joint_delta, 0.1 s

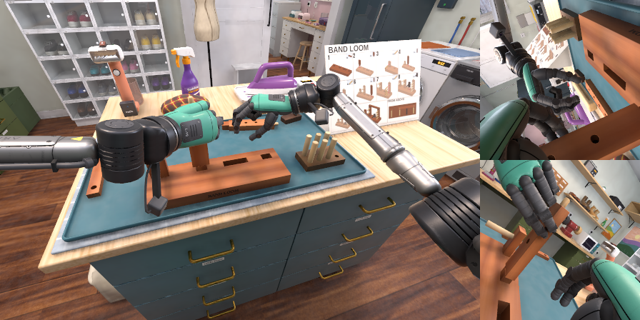R joints 68 27 -43 63 110 -69 -64, 622 -55 109, 9 50 -86, 15 85 51, 32, tips 15 23 125, 24 70 125, 7 70 126, -10 40 66, -22 39 60. L joints 115 50 -112 127 15 -47 15, 557 63 172, 92 21 -35, -22 98 1, 38, tips 15 -19 124, 24 -72 125, 6 -72 125, -10 -43 56, -22 -42 50. Torso joints 243. Base. Head -4 33. Camera 144 -6 417, 76 -6 -65, -7 -100 1

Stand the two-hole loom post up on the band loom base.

Rt500500500i500500500m500500501r500501499l500500500 L492500500500490499503485t502473493i499513497m500514495r500500500l500500500 B500500500
